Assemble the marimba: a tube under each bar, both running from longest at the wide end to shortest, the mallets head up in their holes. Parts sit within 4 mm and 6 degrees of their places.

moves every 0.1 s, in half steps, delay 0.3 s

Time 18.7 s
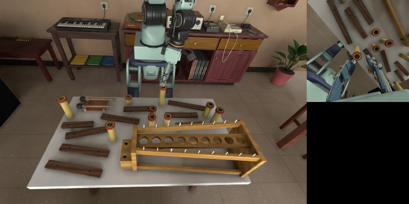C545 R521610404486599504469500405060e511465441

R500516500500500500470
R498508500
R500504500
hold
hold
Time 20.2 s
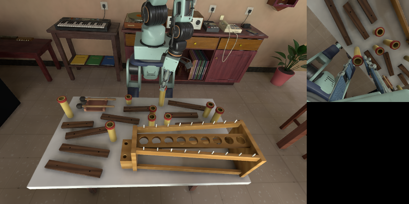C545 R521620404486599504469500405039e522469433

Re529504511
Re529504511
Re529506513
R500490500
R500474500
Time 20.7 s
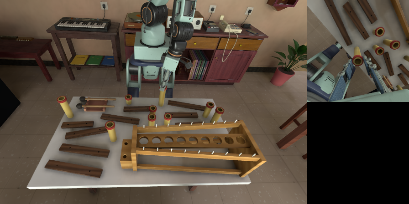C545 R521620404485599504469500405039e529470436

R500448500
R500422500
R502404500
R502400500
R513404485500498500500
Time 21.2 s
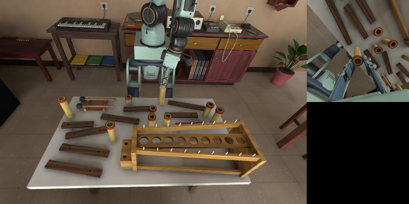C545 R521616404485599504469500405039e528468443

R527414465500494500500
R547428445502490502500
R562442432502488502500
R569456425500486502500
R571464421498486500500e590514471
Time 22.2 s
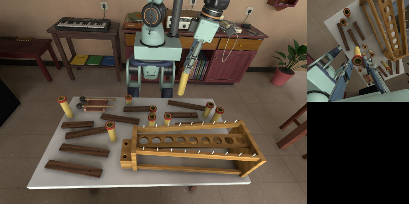C545 R540577383485599503482500402039e524465451

R572486417498486498500
R572488417500488498500
R574488417500488498500e554560437
R572490417498490498500
R574492417496494500500
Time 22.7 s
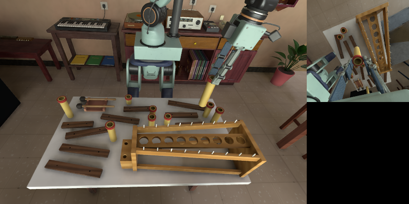C545 R562572359485599501496500400039e543476437

R571496421
R567500425
R556508436
R543514450
R527524467
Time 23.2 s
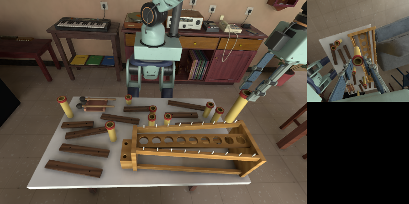C545 R582570337484599500503500400039e556496416

R513534485500498498500
R506532495
R502524500
R500512500
hold
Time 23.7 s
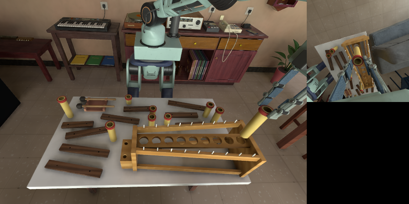C545 R592575326485599500503500400039e557517400

hold
R502508500
R502518502
R502524502
R502522500
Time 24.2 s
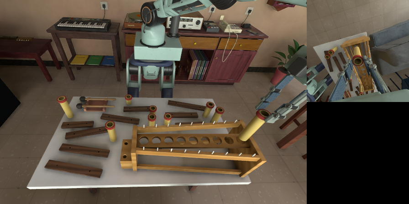C545 R592579325485599499503500400039e558516401

R502522500
R502526500
R500542500
R500560500
R500574500
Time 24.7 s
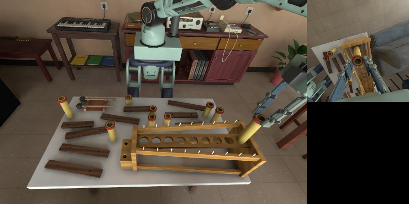C545 R593584326485599500503500400039e559517402

R498582500e518522504
R498582500
R500572498
R500556500
R500542500
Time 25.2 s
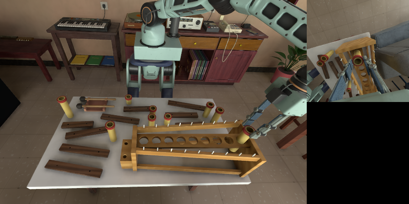C545 R593604326485599500503500400039e562520403

R500526500
R500516498
hold
R498504500
hold
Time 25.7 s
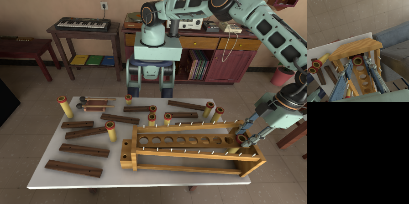C545 R593616326485599500503500400039e564526402

hold
R500500500500500500500
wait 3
R500500500500500500510
R500500500500500500505
hold
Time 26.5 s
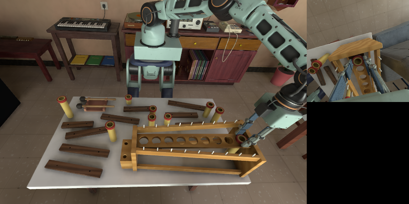C545 R593616326485599499503500400039e564526402

R500490500
R500478500500502500516
R498458500
R494440501
R473434507
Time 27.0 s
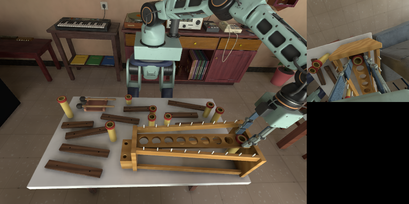C545 R593615326485599499503500400044e564525402

R447442515
R422456522
R404468525
R398482528e471428535
R396488530502500500500e469438531
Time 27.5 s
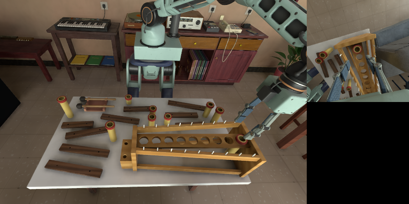C545 R585600328485599499503499400060e561514406

R396492530e462444526
R392496528502500498500e458448520
R394498528
R394500530
R396502530500500498500
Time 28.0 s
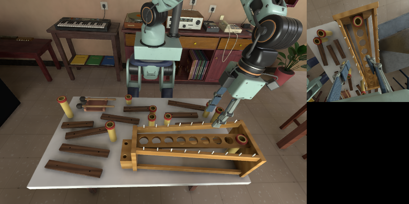C545 R560596334486599499503499400060e552494415

R396504528
R394506528502500498500e456476506
R396506528502500498500e458480504
R396506528e456482502
R396506528502500498500e456484500
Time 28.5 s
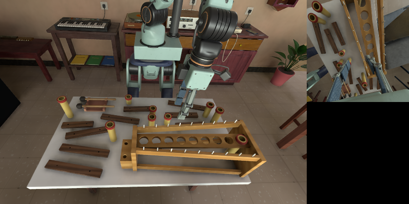C545 R528596343489599499503499400060e538482419

R394506530
R396506528500500498500
R394506530
R394506528500502498500
R396506528502500498500e459500488
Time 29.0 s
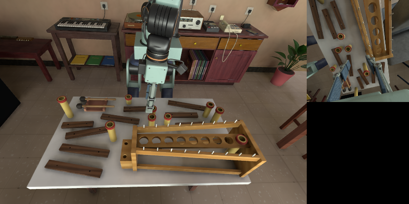C545 R499598351492600500504500400060e526477419

R396508528502500498500
R396508528
R394508528500500498500
R396508528500500498500
R396510530500500498500e450512481
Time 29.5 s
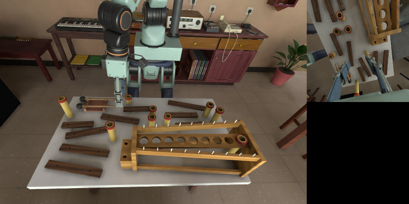C545 R474600357495600500503500400060e513476417

R396510530
R394510528500500498500
R396512528
R396514528500500498500
R398514528e438530482
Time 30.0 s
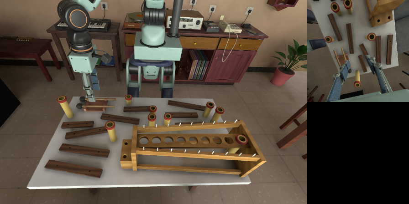C545 R442602366497600500503500400060e498478412

R396516528500500500500e438536482
R404520525500500500500e436536486
R412520524e439536490
R426522521500500500500
R445524515
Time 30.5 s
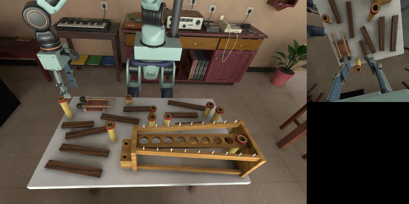C545 R414607373500600500503500400060e480486408

R465524509e464516505
R482518504e477506508
R494508501e490500505
R500504500
hold
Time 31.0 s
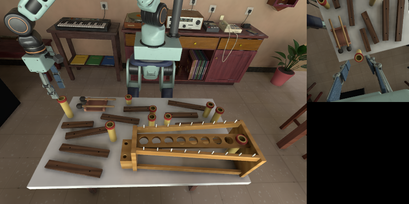C545 R398613377500600500503500400060e466494406

hold
hold
R500510498
R502522496500502500500
R502532496
R500536496
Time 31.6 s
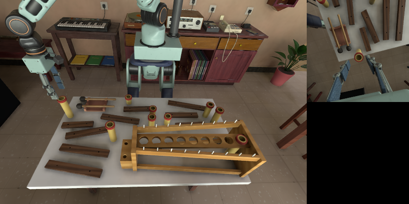C545 R398614377500600500503500400060e464494407

R500530498e482510504
R500520500498500500470e485502509
R500508500e493500507
R500504500e496500502
hold
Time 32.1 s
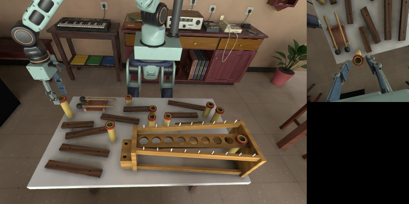C545 R398621376500600500503500400060e461498406

hold
hold
hold
hold
R500488500
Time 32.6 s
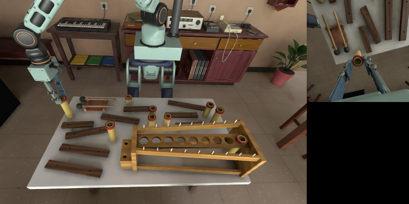C545 R398623376500600499503499400039e460498407

R500470500
R500440500
R504420498
R518408494
R535412491502500500500
R561422482
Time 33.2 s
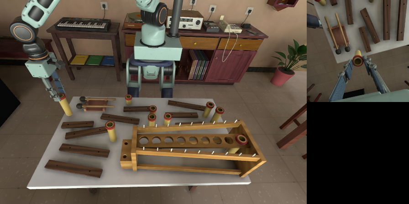C545 R398616376500600499503499400039e462495408

R582438476
R596454473e570462517
R602464472
R602474470
R602480470
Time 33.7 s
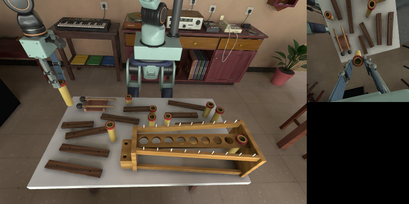C545 R410594373499600500503500400039e475482415

R604484470
R606482470
R604482470
R604484470
R604484470e540490514
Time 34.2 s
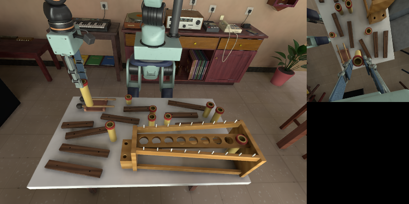C545 R438587365499600500503500400039e491474421

R605482468e539492512
R604484470e533494509
R602484470e531496507
R604484470
R604484470
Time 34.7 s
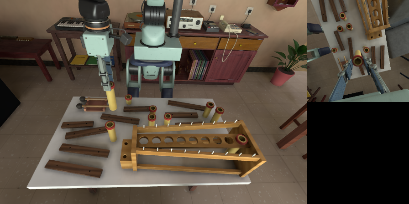C545 R467582357499600500503500400039e502470426

R605482468
R603484468
R606484470
R606486470
R606486470
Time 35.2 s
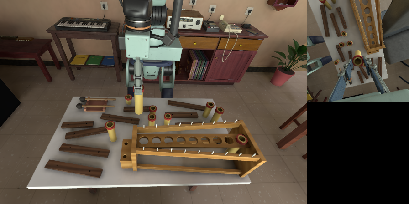C545 R495578349499600500503500400039e510470427

R605488468
R605488468e542520478
R605490468
R605492468
R604494470
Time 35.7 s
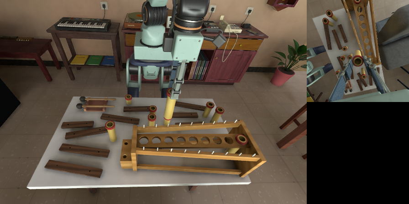C545 R524574341499600501503501400039e519473423

R606496470
R604498470
R604504470
R602510470
R590522473
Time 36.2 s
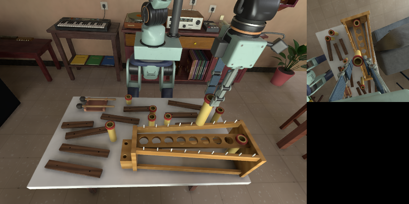C545 R553572333499600501503501400039e531482415

R574532479
R545540486e531538483
R520544494
R506536497
R500522498
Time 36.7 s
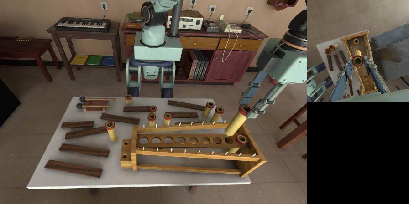C545 R578576326499600501503501400039e543496405

R498512500
hold
hold
hold
hold
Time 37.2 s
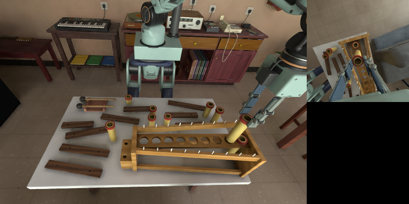C545 R581584325500600501503501400039e545500404

R500490500500498500500
R500482502
R498480502
R498486502
R500498500
R500508500
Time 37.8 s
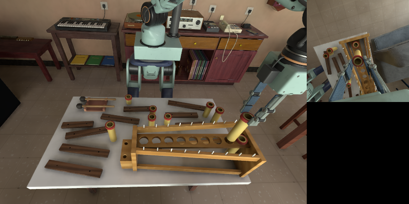C545 R581582325500600501503501400039e545499404

hold
hold
hold
R500508500
R502516500
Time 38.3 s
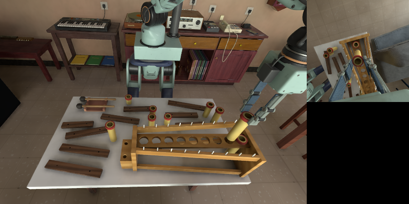C545 R581582325500600501503501400039e545498404

R502522500
R502522500
R500522500
R500526500498500500500
R498540500
R500554500
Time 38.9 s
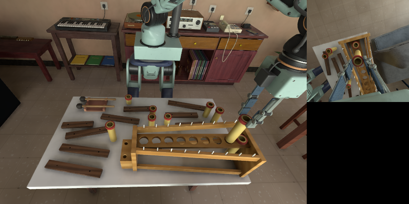C545 R581586325500600501503501400039e545499404

R500568498
R498576498
R498576500
R498566500
R498550500
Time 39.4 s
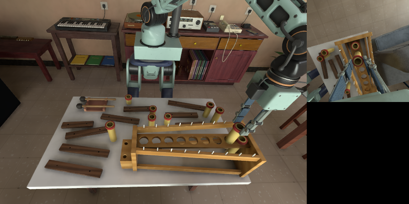C545 R581598325500600500503500400039e547503402

R500534500
R500522500
R500514500
R500506500
hold
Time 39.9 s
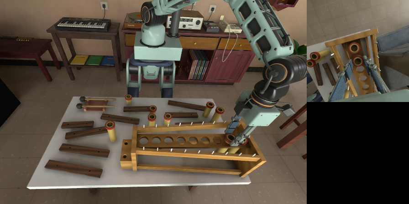C545 R581614325500600500503500400039e548508399

hold
R500500500
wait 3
R500500500500500500510
R500500500500500500505
hold
hold
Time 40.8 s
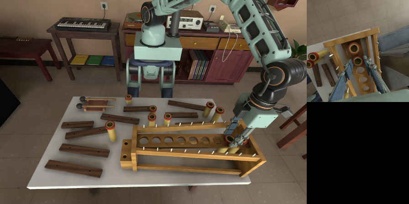C545 R581616325500600500503500400039e548509398

R500496500
R500486500
R498470500500498500516
R494450501
R480440502
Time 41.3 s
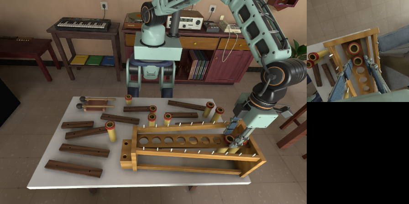C545 R581616325500600500503500400044e548509399

R450444507
R423458511
R403472515
R395484518
R389492519502502502500
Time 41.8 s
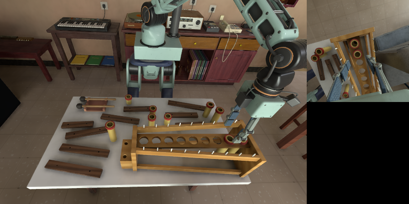C545 R576603326500600499504499400060e544501402

R389496517e459468514
R391500516e461474512
R391504518e457476508
R391506516e456480506
R393508516e458484504
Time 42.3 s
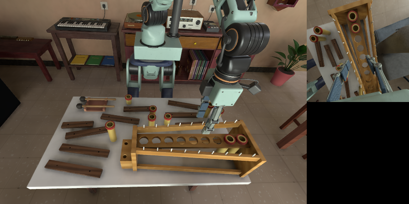C545 R547599330500600500504500400060e531488406

R391510518e456488502
R393510516e456490500
R393510516e458494498
R391512516e457496496
R389516519e455500492
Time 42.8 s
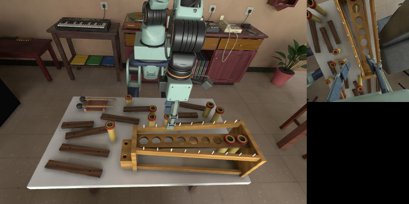C545 R517601335500600500504500400060e519483408

R393518516e455504490
R393520516e455510488
R397522516
R403528515
R417532514
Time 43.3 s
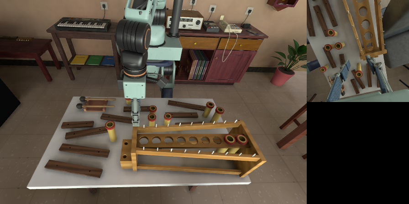C545 R491604338500600500504500400060e506482407

R437536510
R460532506
R480526502
R492516501
R498508500
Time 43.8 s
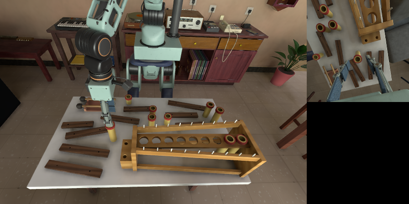C545 R464612343500600500503500400060e494486403

hold
hold
hold
R502510502
R502522504
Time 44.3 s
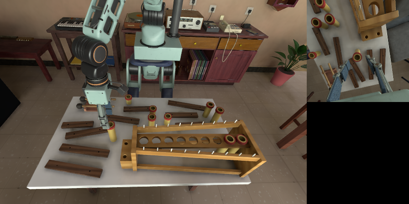C545 R461616343499600500504500400060e492488401

R502534502
R500536502502500498500
R500530502
R500520500500500500470
hold
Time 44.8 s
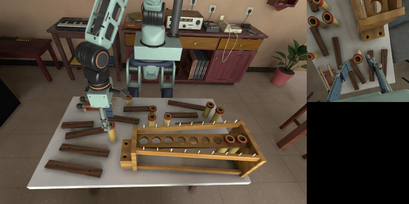C545 R462622343500600500503500400060e492490400

R502504500
hold
hold
R500490500
R500474500
